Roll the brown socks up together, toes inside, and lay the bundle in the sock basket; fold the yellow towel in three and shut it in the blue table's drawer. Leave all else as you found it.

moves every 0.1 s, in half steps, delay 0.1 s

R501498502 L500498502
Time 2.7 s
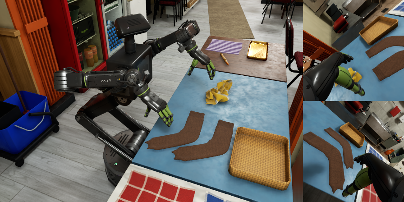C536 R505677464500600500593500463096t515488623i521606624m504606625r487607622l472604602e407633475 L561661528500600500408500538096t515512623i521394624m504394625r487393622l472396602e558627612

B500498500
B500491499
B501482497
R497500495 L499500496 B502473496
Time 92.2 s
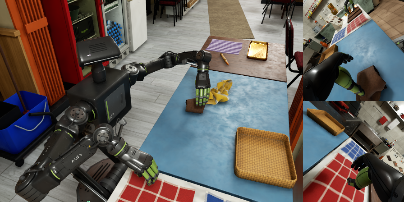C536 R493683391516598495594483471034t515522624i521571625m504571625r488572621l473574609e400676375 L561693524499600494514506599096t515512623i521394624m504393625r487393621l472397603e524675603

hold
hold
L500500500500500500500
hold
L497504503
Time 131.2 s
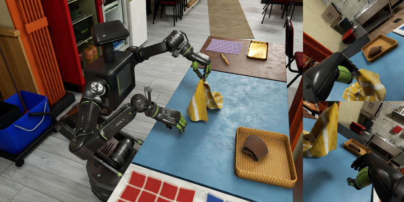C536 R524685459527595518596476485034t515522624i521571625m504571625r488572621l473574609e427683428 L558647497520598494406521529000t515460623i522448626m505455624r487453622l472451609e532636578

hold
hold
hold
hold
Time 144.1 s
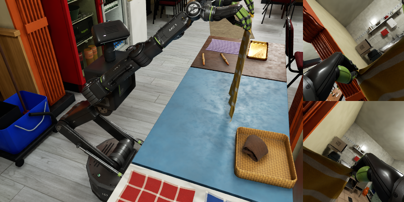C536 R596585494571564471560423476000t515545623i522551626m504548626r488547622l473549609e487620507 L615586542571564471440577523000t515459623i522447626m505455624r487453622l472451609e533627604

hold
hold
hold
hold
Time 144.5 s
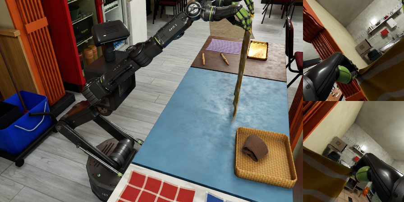C536 R596585494571564471560423476000t515545623i522551626m504548626r488547622l473549609e487620507 L615586542571564471440577523000t515459623i522447626m505455624r487453622l472451609e533627604

hold
hold
hold
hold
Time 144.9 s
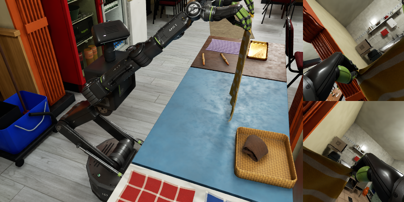C536 R596585494571564471560423476000t515545623i522551626m504548626r488547622l473549609e487620507 L615586542571564471440577523000t515459623i522447626m505455624r487453622l472451609e533627604

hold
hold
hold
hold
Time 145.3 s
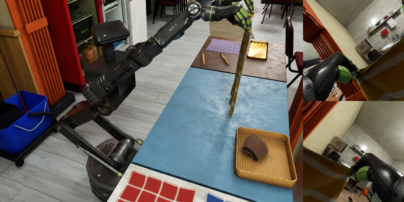C536 R596585494571564471560423476000t515545623i522551626m504548626r488547622l473549609e487620507 L615586542571564471440577523000t515459623i522447626m505455624r487453622l472451609e533627604

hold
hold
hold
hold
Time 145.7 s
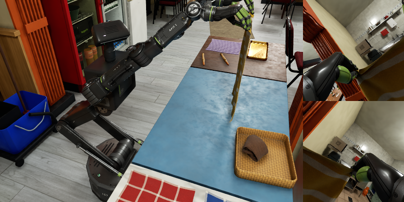C536 R596585494571564471560423476000t515545623i522551626m504548626r488547622l473549609e487620507 L615586542571564471440577523000t515459623i522447626m505455624r487453622l472451609e533627604

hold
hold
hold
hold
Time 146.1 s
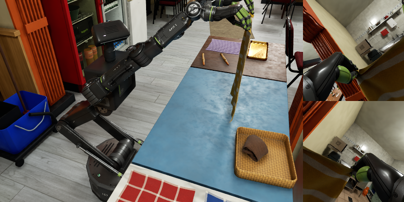C536 R596585494571564471560423476000t515545623i522551626m504548626r488547622l473549609e487620507 L615586542571564471440577523000t515459623i522447626m505455624r487453622l472451609e533627604

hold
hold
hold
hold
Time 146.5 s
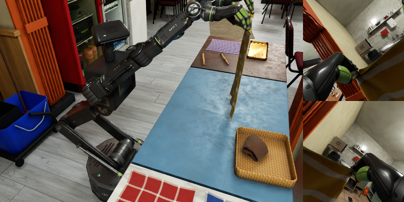C536 R596585494571564471560423476000t515545623i522551626m504548626r488547622l473549609e487620507 L615586542571564471440577523000t515459623i522447626m505455624r487453622l472451609e533627604

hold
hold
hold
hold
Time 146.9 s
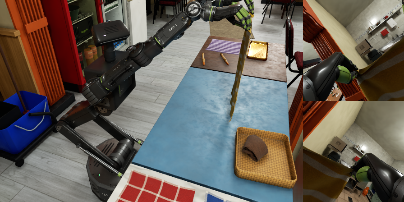C536 R596585494571564471560423476000t515545623i522551626m504548626r488547622l473549609e487620507 L615586542571564471440577523000t515459623i522447626m505455624r487453622l472451609e533627604

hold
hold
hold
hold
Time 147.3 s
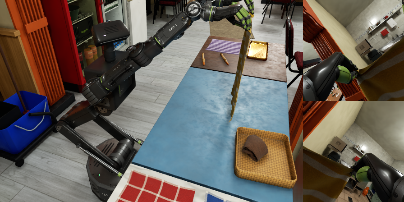C536 R596585494571564471560423476000t515545623i522551626m504548626r488547622l473549609e487620507 L615586542571564471440577523000t515459623i522447626m505455624r487453622l472451609e533627604

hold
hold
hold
R489500501 L489504501
R483510504501500502500 L483512504501500502500
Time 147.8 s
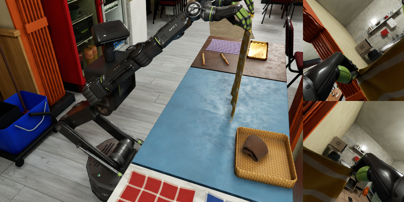C536 R596585495571564471560423476000t515545623i522551626m504548626r488547622l473549609e487620507 L615586542571564471440577523000t515459623i522447626m505455624r487453622l472451609e533627604

R477520500e494506418 L478518505503500505500
R465532508503500505500e481498419 L465530510502502507500
R453548515506500510500e477502420 L452544517504502509500
R443556523507498514500 L445554523507500514500
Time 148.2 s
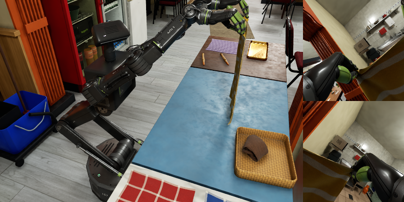C536 R590591496569567472562426475000t515545623i522551626m504548626r488547622l473549609e486621489 L609592544568567472437574525000t515459623i522447626m505455625r487453622l472451609e535630611

R438564526507498520500 L438562524510500519500e503516552
R434568527510500525500 L434568525511500523500
R433568529514500528500 L432568524512500528500
R433566529513500530500t507539475 L432568524511500530500
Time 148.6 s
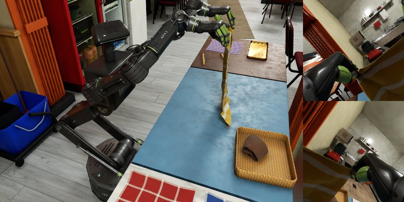C536 R578604500560576476571435471000t514545623i522551626m504548626r488547622l473549609e482623475 L597604549560576476429565529000t515459623i522447626m505455625r487453622l472451609e536635622

R433568529513498530500 L432568524513500530500
R433568529513498530500e493508480 L432570526513500530500
R434568527513500530500e494508484 L432570524513502530500
R433568529511500530500e500512485 L434568525511502530500e495512528
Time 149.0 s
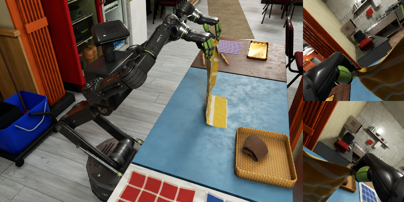C536 R561622507540590484584457466000t514546623i522552626m504549627r488547622l473549609e480625469 L581623555540590484416543534000t515458623i522447627m505458623r487453622l472451609e535638629

R435568529511498530500e503516486 L434568525511500530500
R435568529513498530500e494506484 L434568525513500530500
R433568529514500528500e479488484 L434570525513500530500e493508527
R434568527512500528500e477484486 L432570524512500528500e485502535
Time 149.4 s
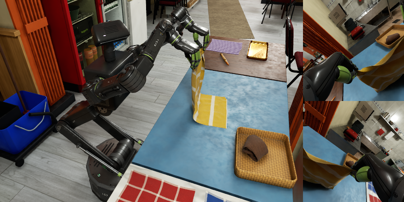C536 R547638513520598492591479464000t514546623i522552626m504550627r488547622l473549609e479628466 L566639561520598492409521537000t515458623i523447627m505458623r487453622l472451609e535641635

R434568527512500528500e478488488 L432568526512500528500e480498538
R435570527512500526500e489500487 L434570525512500528500e485506533
R435572527512500526500 L436570525510500527500e491514529
R436572525512500528500m501484490e499510489 L436570523510500525500e486510532
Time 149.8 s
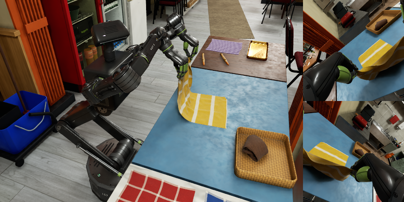C536 R532654519500600500593500463000t514547623i522552626m504550627r488547622l473549609e475626462 L551655567500600500407500537000t515458623i523447627m505458623r487453622l472451609e531642643

R435572527510500527500e494504490 L434572525512500526500e487510528
R438570526510500525500e502512490 L434570525512500526500e492518523
R443570523510500525500 L441570522510500525500e498524518
R466570512511500523500 L467570510510500525500e503526511
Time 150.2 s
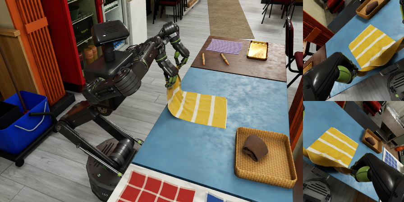C536 R517670525481598508591521463000t514547623i522552626m504550627r488547622l473549609e475628460 L536671573481598508409479536000t515458623i523447627m505458623r487453622l472451609e529645649

R500568500509498521500 L500568498509500523500
R535566482506498516500 L535564484506500516500
R563562470505500512500 L563560472504500509500
R575558465 L577558466503502505500
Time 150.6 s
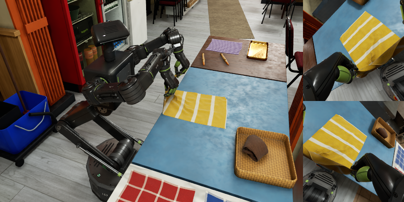C536 R519685524467593513587536465000t514547623i522552626m504550627r488547622l473549609e479637457 L538685572467593513413464535000t515458623i523447627m505458623r487453622l472451609e531652650

R577558464500500502500 L579556466
R575556465 L574554467
R570552468497500495500 L571550470497500495500
R561544472497500489500 L562544474497500489500
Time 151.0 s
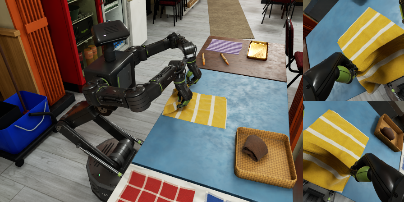C536 R536698517465593514586538465000t514547623i522552626m504550627r488547622l473549609e484647458 L555698565465592514414462535000t515458623i523447627m505458623r487453622l472451609e536658643

R549538479494500484500 L549536477494500482500
R539530483493500480500 L538530481491500479500
R533526485491500479500 L531524483491500479500
R523520489492500482500 L524520487492500482500
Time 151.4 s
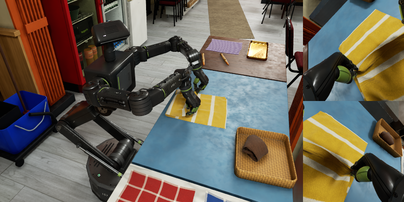C536 R548706513476597510590526464000t514547623i522552626m504550627r488547622l473549609e486653458 L566707561476597509411474537000t515458623i523447627m505458623r487453622l472451609e538662640

R516514494495500486500 L517514490495500486500
R510506494 L510506494
R503500497499500498500 L503500497499500498500
R498498500499500498500 L498498500
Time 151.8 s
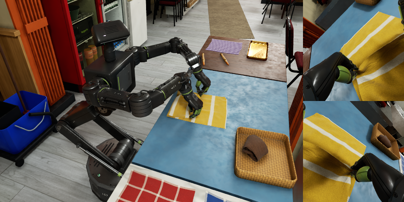C536 R551709512483598507591518464000t514547623i522552626m504550627r488547622l473549609e487654458 L570710559483598507409482537000t515458623i523447627m505458623r487453622l472451609e538665640

hold
hold
hold
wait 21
R497500497496502491500t507535478i496474487m501486491r500501500l499501500 L498500500496498491500t506466480i495528486m500506496r500499500l500499500
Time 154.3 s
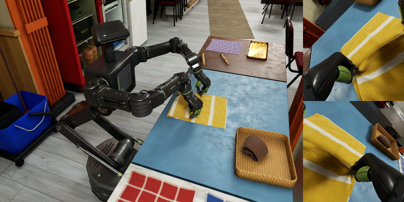C536 R551709512484598506592517464000t514547623i522552626m504550627r488547622l473549609e487654458 L570710559483598506409482537000t515458622i523447627m505458623r487453622l472451609e538665640

R497504497492502482500t504517490i498488494m500498495r499509501l497509501 L498502501492498482500t503482491i497513494m500493501r499491501l498493501
R496506499488500472500t502490500i500508499m500513498r499517502l498518501 L497506503491500471500t501507500i499491500m499480502r499483501l499484501
R496508501485500467500t501475502i500517500m500517500r499526502l500520501 L497510503488500466500t500519502i499483500m499476502r500477500l500478500
R498508500489502470500t501471503i498520500m501515499r501518500l501513500 L498508501489500470500t500524503i499480499m499482502r501484499
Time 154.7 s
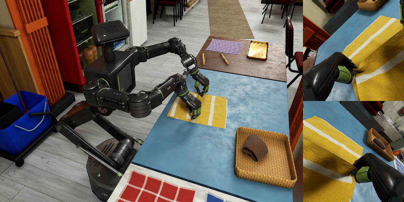C536 R552711511500600500593500463000t514545621i523556626m504557625r487559623l470561610e486654457 L571711559500600501407499537000t515458621i521442627m505446624r486441623l471440610e536666644

R500504498493502480500i498515499m500512500r501508498l501508499 L500504500491500479500t500519502i500488498m500487500r501491499
R501500496494500490500t500493500i499505499m500506499r501501498l501505499 L503500497t500507500i500497498m500493500l501496500
R503498497497500495500t500500501 L503502497499498496500t500503500i500502499l501498500
R505498497t500502500 L503502497
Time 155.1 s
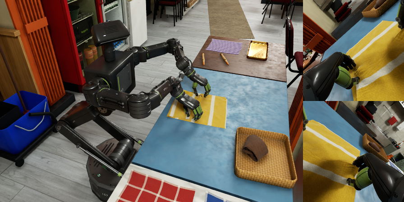C536 R553712511513599495592486462037t515521624i521573625m504572625r488571622l472573609e485655456 L572712559512599495408513537035t515479624i521428625m504429625r487429622l472427610e534669648

R505500497500500498500i500499500 L503502497500500498500t501500501
R503500497 L505502497i500500501
R503498495 L505500497
R505488495 L505492497t501498500
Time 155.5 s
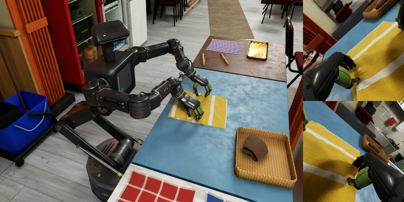C536 R554712510514599495591485462034t515522624i521572625m504572625r488572621l472574609e486656456 L573711558514599495408515536037t514480625i521429625m504429625r487428622l473426609e535669647

R505474497501500502500 L507480498501500504500t501497500
R505458497502500507500e495472503 L507460498502500509500
R505448497503500511500 L505448497504500509500t500499500
R503452497506500510500 L501452496504500509500e506470485
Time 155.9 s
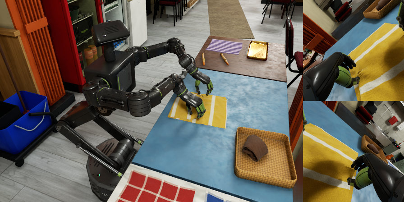C536 R555707510511599496592488462034t515522624i521571625m504572625r488572621l472574609e485653457 L575708558510599496408511536034t515478625i521429626m504429625r487428622l473426609e535667646

R500464498504500507500 L501464496504500507500
R500480498 L500480498
L498492500
R498498500 L498496500
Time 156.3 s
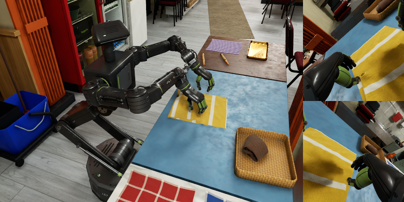C536 R556700510505600498592494462034t515522624i521571625m504572625r488572621l472574609e485649457 L575700558505600498407505537034t515478625i521429626m504429625r487428622l473426609e536663644

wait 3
L499498498
R499500498
hold
hold
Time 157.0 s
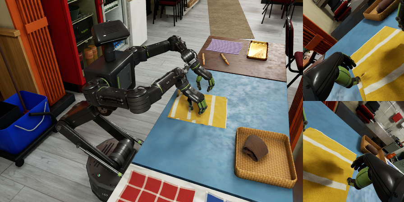C536 R556700509505600498592494462034t515522624i521571625m504572625r488572621l472574609e485649457 L575700557505600498407506537034t515478625i521429626m504429625r487428622l473426609e536663643

hold
B498501500
B491503500
B480506500
L493494502 B469509500
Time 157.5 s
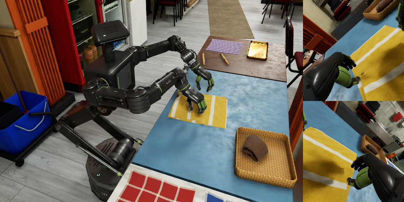C536 R555701510505600498592495462034t515522624i521571625m504572625r488572621l472574609e483649458 L574701559505600499407505537034t515478625i521429626m504429625r487428622l473426609e535663644

B460511499
B452514499
B445516499
B440517500
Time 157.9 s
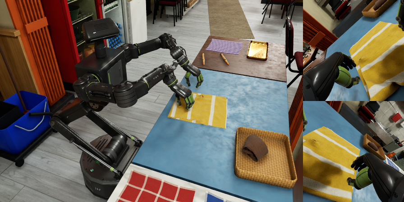C536 R539700522506600498592494462034t515522624i521571625m504572625r488572621l472574609e469649469 L558700570506600498407506537034t515478625i521429626m504429625r487428622l473426609e522663655

B438518500
B436518499
B436518499
B438518499
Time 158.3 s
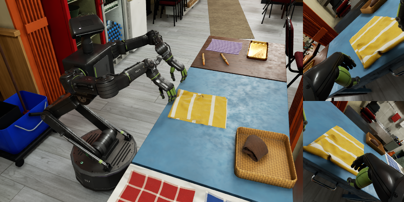C536 R516700540505600498592494462034t515522624i521571625m504572625r488572621l472574609e447649486 L535700588505600498407506537034t515478625i521429626m504429625r487428622l473426609e500663672

B443517499
B448515499
B455513500
B464511500
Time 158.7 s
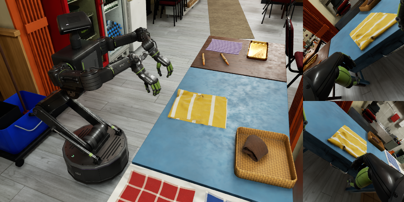C536 R498700554506600498592494461034t515522624i521571625m504572625r488572621l472574609e426649502 L517700602506600498407506537034t515478625i521429626m504429625r487428622l473426609e479663688

B473508500
B483505500
hold
hold
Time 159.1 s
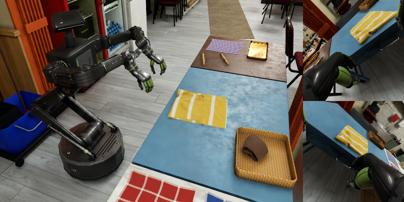C536 R487700563506600498592494461034t515522624i521571625m504572625r488572621l472574609e416649510 L507700610506600498407506537034t515478625i521429626m504429625r487428622l473426609e469663696

hold
hold
hold
hold
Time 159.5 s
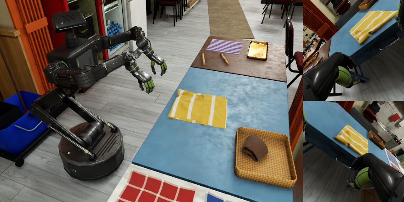C536 R488700562505600498592494461034t515522624i521571625m504572625r488572621l472574609e416649510 L508700609505600498407506537034t515478625i521429626m504429625r487428622l473426609e469663696

hold
hold
hold
R497494487t500499500i500501500r500501500l500501500 L495504486499500496500t500496499i500503499r500503500l500503500
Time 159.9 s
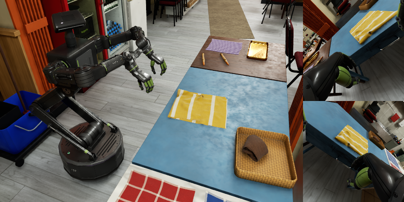C536 R488700562505600498592494461034t515522624i521571625m504572625r488572621l472574609e416649510 L507700610505600498407506537034t515478625i521429626m504429625r487428622l473426609e469663696

R494490474 L495514470496500491500t501486497i500508498m500503499
R493482453502500500500 L493528445494500484500t500494499i500504499m500501500
R494478435501500502500 L492538424491500477500t501486496i500508498m500504499
R495476422501500502500 L489544411488500472500t500501501i500499501m500500501
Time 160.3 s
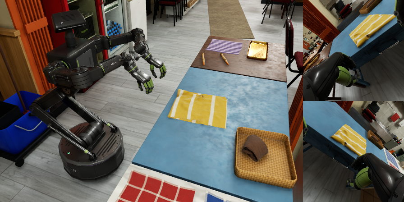C536 R487697555505600498592495461036t515522624i521572625m504572625r488572622l472575609e413649507 L507705601514599495408515537021t516469623i521434624m504430625r488431622l472429609e471665692

R493474420501500502500 L490546409487502470500t499507502i500497502m500501501
R493474420501500502500e459494467 L490548409487502470500i500495502e520540419
R493474422 L492548409487500470500
R493474422501498502500 L492548409487500470500
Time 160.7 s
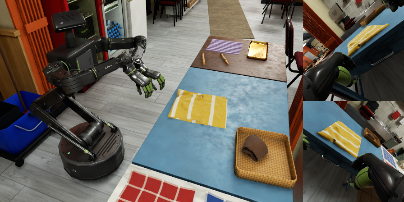C536 R487693537503600499592497461036t515521624i521572625m504572625r488572622l472575609e404649499 L506715581535593486414537535026t515473624i521432626m504431626r488431622l472429609e476673676

R493474422501500504500 L492550409489500470500e498554409
R494474424 L491546411488500472500e491550411
R494476433500500502500 L493542420488500474500e486546418
R494482449 L494532441491502479500
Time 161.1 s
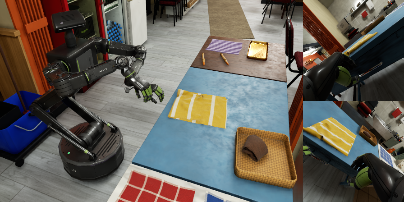C536 R486687520501600500592499462036t515521624i521572625m504572625r488572622l472575609e396649493 L506726561553582479424557531028t515474625i521432626m504432626r488431622l472429609e476684656

R498486468 L495520464495502486500
R499490487500500500500 L498508485498500493500
hold
hold
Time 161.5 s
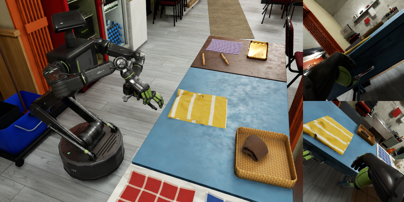C536 R486685514500600500593500462036t515521624i521572625m504572625r488572622l472575609e394650492 L505730553560577476429564529028t515474625i521432626m504432626r488431622l472429609e473690647

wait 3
R499498504 L501496504
R500498506 L503496505
hold
hold
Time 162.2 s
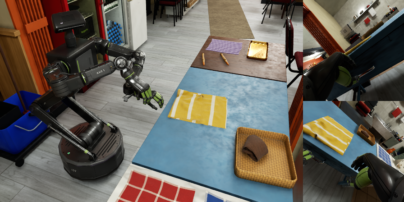C536 R486685515500600500593500462036t515521624i521572625m504572625r488572622l472575609e394650492 L506729554560577476429564529028t515474625i521432626m504432626r488431622l472429609e474690647

hold
L504506499
L511516497
L518526492
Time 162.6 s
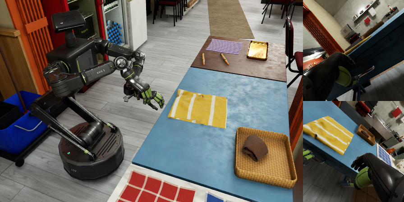C536 R486685515500600500592500462036t515521624i521572625m504572625r488572622l472575609e394650492 L507731553560577476429564529028t515474625i521432626m504432626r488431622l472429609e473690647

L523534489
L526538488498500500500
L525534490e492514483
L520528493
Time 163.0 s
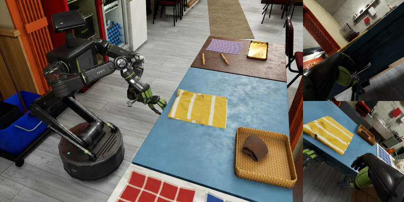C536 R486685515500600500592500462036t515521624i521572625m504572625r488572622l472575609e394650492 L511737551560577476429564529028t515474625i521432626m504432626r488431622l472429609e472694644

L514518495
L507508498
L502500500m500499500
hold
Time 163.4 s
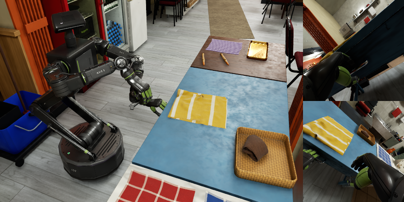C536 R486685515500600500592500462036t515521624i521572625m504572625r488572622l472575609e394650492 L515742549560576476429565529026t515474625i521432626m504434625r488431622l472429609e471696642

L501500502500500502500
R500498502 L501498502m500497501
Lt500494500i500507500m500503501r500505500l500505500
Lm500504501
Lt500494500i500507499m500505500r500505500l500505500
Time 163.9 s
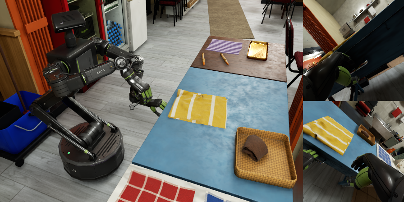C536 R486685515500600500592500462036t515521624i521572625m504572625r488572622l472575609e394650492 L515742549559577475429564529025t515474625i521433626m504434625r487432622l472430609e471696642

Lt500495500i500507500m500506500r500505500l500506500
Lt500495500i500506500m500506500r500505500l500506500
Lt500495500i500506500m500506500r500505500l500506500
Lt500495500i500507500m500506500r500505500l500506500
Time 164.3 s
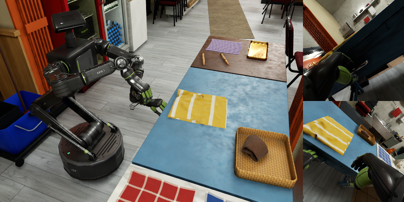C536 R486685515500600500592500462036t515521624i521572625m504572625r488572622l472575609e394650492 L515742549559577475429564529011t515467625i521441626m504440626r487438622l472436610e471696642

Lt500495500m500506500r500505500l500506500
Lt500495499i500504499m500505499r500505500l500506500
Li500505498m500501499r500507500l501506500
L498500501t502483493i499513495m500504497r500508500l501502499
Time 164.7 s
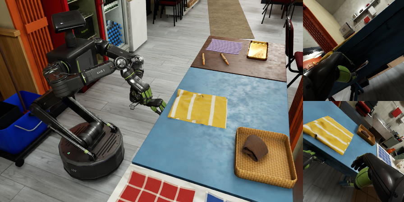C536 R486685515500600500592500462036t515521624i521572625m504572625r488572622l472575609e394650492 L515742549559577475429564529000t515461625i521447626m504448626r487445622l472444610e471696642

Lt504468484i498520491m500507496l501503499
Lt507458474i497525487m501510494l501504499
L493500502t506460475r501507497l501503499
L488498505t506461477r502507496l502505498
